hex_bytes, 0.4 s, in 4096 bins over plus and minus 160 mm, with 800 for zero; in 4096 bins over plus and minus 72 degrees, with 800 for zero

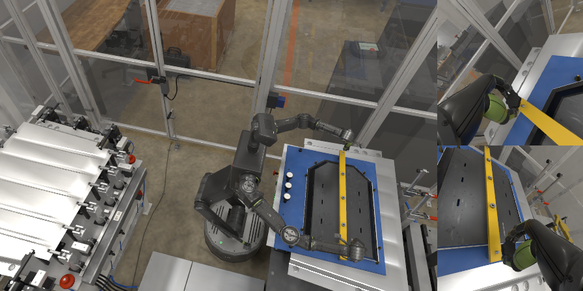R 725 1549 553, -2 100 0, 74 2 67, 28, tips 14 22 124, 23 66 125, 5 66 125, -10 43 56, -22 42 51. L 892 1546 1240, 0 100 1, -69 1 -72, 26, tips 15 -26 124, 24 -69 126, 6 -66 124, -10 -43 56, -22 -42 51. Base. Camera 1865, 2 78 62, 100 -3 0

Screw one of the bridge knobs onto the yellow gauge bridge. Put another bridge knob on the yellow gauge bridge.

8317E2901800800800DB88008008008008008008008008008008008008008008007D4811924800800800E23800800800800800800800800800800800800800800800800800800
